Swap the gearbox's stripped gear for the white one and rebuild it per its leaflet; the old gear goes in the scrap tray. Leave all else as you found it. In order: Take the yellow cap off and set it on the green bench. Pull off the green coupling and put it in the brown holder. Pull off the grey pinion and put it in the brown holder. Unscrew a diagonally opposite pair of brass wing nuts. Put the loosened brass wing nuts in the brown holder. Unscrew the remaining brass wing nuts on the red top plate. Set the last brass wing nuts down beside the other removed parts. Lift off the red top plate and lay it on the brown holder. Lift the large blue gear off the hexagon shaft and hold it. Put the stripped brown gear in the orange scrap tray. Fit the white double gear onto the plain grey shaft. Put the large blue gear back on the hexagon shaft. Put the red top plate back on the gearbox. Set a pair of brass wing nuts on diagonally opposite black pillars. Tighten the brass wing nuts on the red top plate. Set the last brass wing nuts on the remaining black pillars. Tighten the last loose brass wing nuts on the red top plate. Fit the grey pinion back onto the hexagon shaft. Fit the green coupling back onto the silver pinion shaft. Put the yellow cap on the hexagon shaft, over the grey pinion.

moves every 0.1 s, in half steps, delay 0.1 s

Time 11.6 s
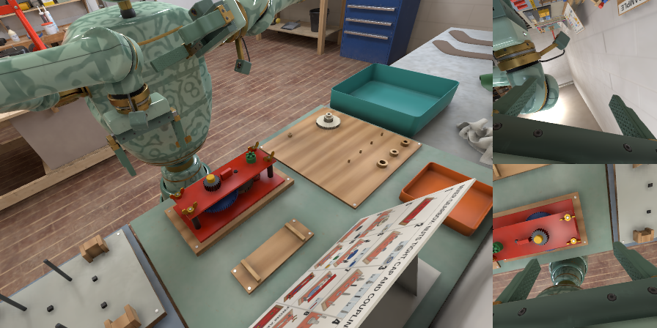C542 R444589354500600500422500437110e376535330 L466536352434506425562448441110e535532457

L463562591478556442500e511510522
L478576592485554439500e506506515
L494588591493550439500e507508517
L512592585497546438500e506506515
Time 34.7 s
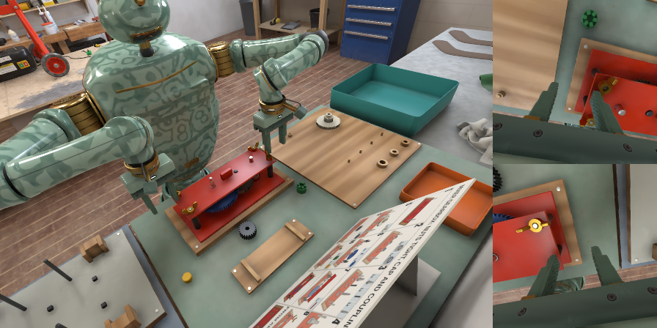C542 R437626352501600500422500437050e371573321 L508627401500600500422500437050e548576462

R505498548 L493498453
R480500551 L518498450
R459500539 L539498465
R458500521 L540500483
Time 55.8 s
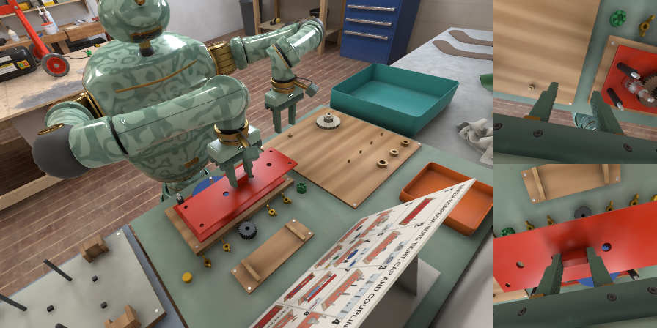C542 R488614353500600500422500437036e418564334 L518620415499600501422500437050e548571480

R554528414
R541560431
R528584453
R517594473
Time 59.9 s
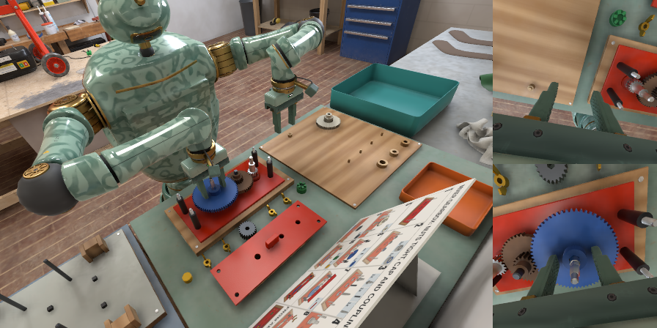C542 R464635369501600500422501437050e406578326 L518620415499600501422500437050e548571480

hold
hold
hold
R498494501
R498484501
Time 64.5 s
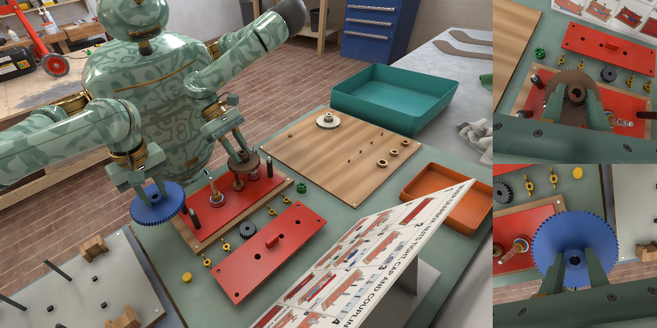C542 R436614347501600500422501437030e368566323 L490619383544577455428500430030e526546433

L616498510
L615498508499496498500
L616498510e538520601
L616498510500496500500
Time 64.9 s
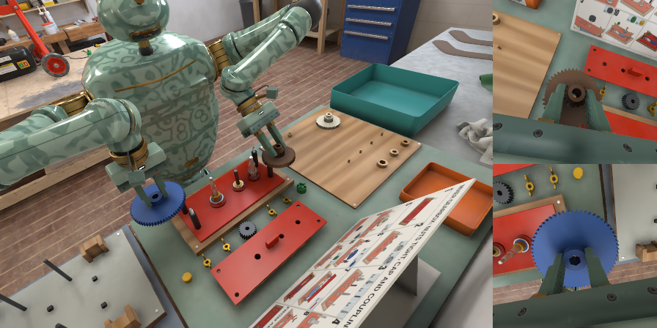C542 R436614347501600500422501437030e368566323 L514619384545577455430500429030e540551454

L616496510
L616496510500496497500
L616498510500496497500
L615498505499496498500
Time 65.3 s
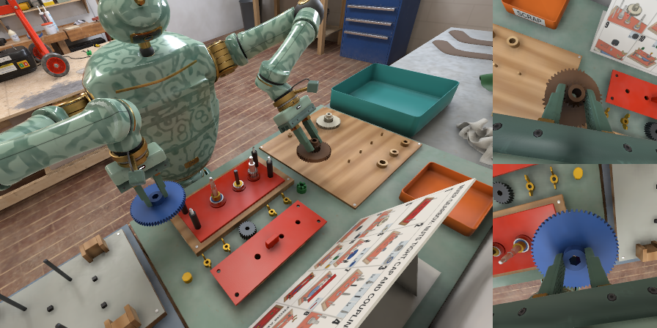C542 R436614347501600500422501437030e368566322 L539618386546577456431500427030e545556472

L616498497499496498500
L615498488500496500500e503512508
L611498476500496500500e502506486
L607496464499496498500e503506466
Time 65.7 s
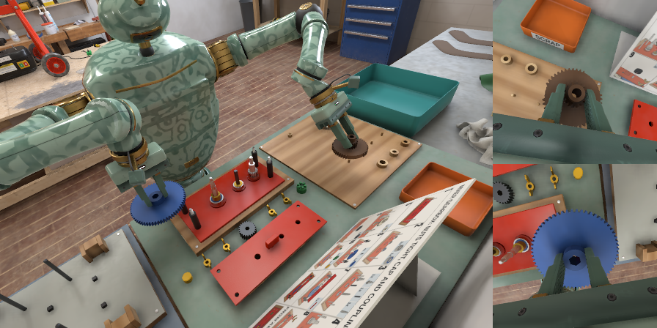C542 R436614347501600500422501437030e368566322 L563619386547578458433500426030e546561479

L603500455
L601502444499496498500
L594514442
L588530441499498498500
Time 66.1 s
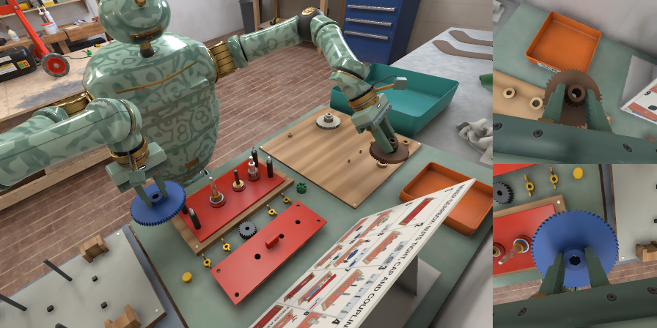C542 R436614347501600499422500437030e368566322 L586619377548578459435500424030e547564470

L582546446499498498500
L572554453
L555550463498498497500
L536538474
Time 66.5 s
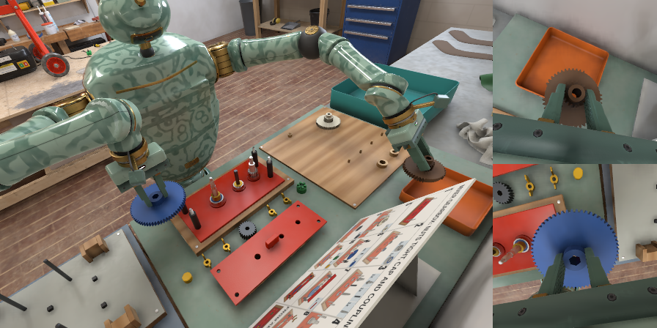C542 R436614347501600499422500437030e368566322 L604628366548578460436500423030e546573452

L517524483
L505510489
L496502495500500500500
L497498500
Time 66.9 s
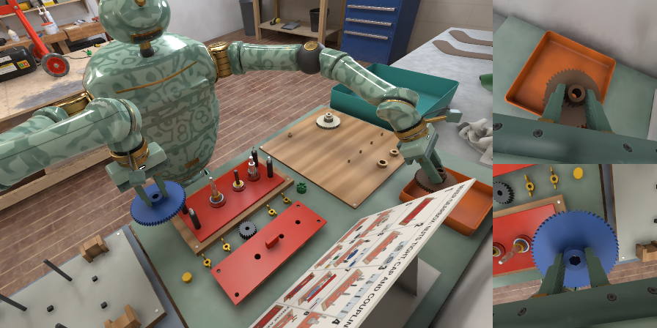C542 R436614347501600500422501437030e368566322 L610634362550577460437500422030e543579444

hold
hold
L506510495
L515522494499500498500
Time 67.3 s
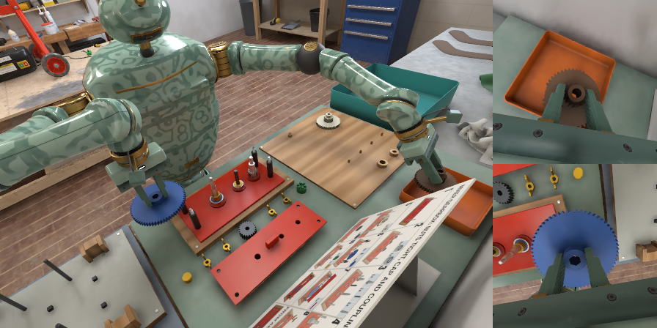C542 R436614347501600500422501437030e368566322 L610634362550577460437500422030e543579444

L514538495
L508544497498500497500
L503542500
L498532501
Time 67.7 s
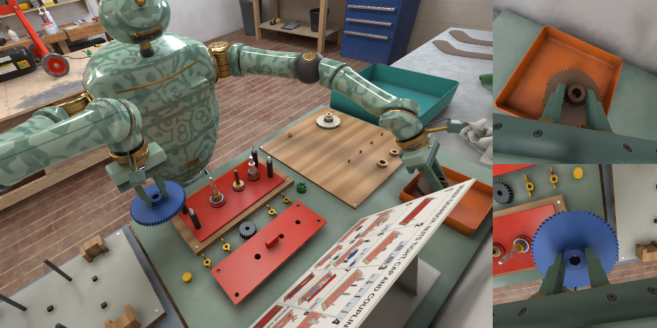C542 R436614347501600500422501437030e368566322 L612642361550576459437500422030e541586440

L498524501
L498518501
L498510501
hold
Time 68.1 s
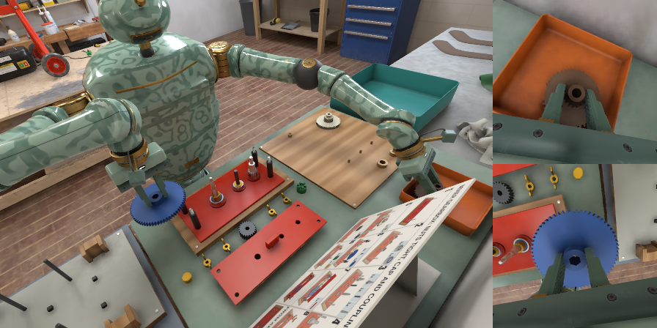C542 R436614347501600500422501437030e368566322 L612648361551576459437500423030e540589439

hold
hold
L501502502500500500523
hold
hold
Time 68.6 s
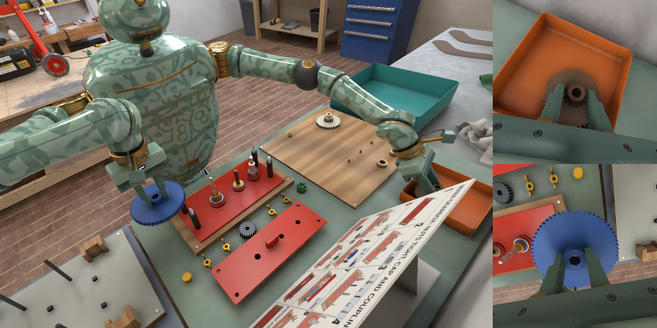C542 R436614347501600500422501437030e368566322 L612648361550576459437500422047e540590439

hold
L498486501
L498468501
L495444506501500502500
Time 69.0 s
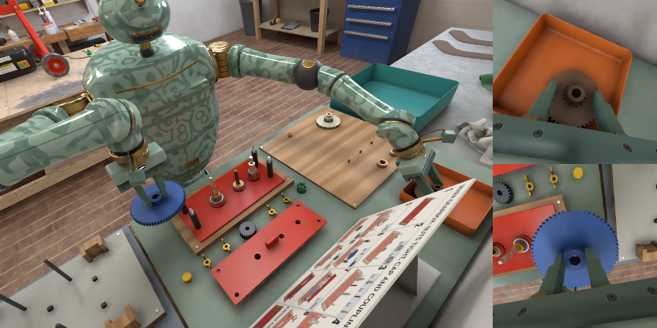C542 R436614347501600500422501437030e368566322 L612647361551576459437500422053e540589439

L486422515505502504500
L470424537507502507500
L449448562510502510500e527432584
L434474583513504511500e524442601
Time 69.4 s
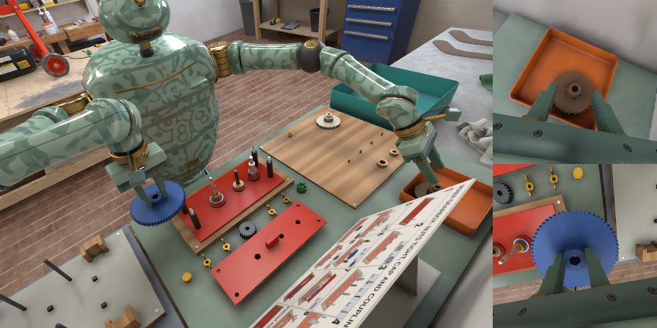C542 R436614347501600500422501437030e368566322 L608633366548579461436501423053e544579446

L428492592515506514500e518456596
L429502593516506515500
L433504595517506517500
L437504600519506519500
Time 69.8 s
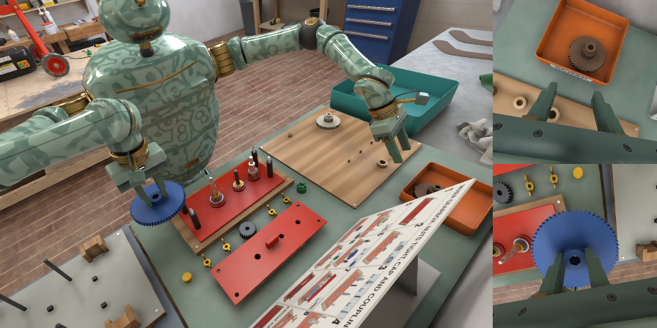C542 R436614347501600500422501437030e368566322 L594631385540586468433503426053e548569467

L442504604520506520500
L449504606520506520500
L455504609520506520500
L461502613519506519500
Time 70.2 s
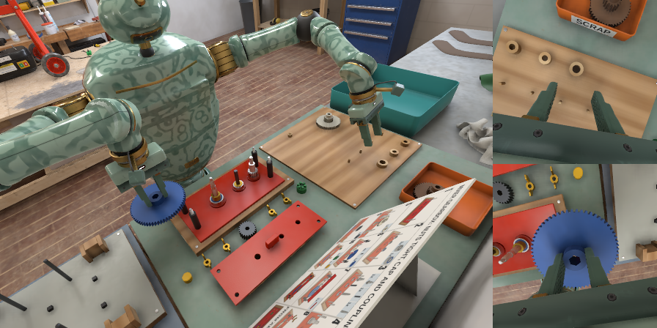C542 R436614347501600500422501437030e368566322 L582632406527594478430504429053e547567485

L463504613519508519500e487526581
L466506613517508520500e480536578
L469510614517506520500
L468516612516506518500
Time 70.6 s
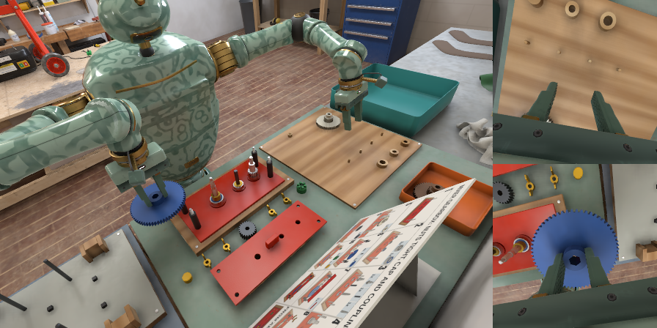C542 R436614347501600500422501437030e368566322 L575633429514598488426502433053e544572502

L467522611515506517500
L470526606513504515500
L474526598511504512500
L479524580509504509500
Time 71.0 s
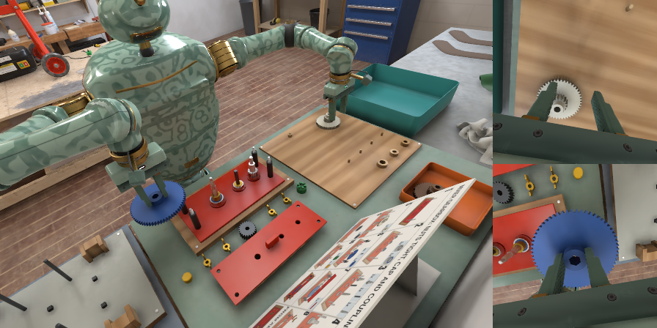C542 R436614347501600500422501437030e368566322 L569637452503600496423500436053e537581517

L482518557506502505500
L490510534505500504500
L496504515
hold
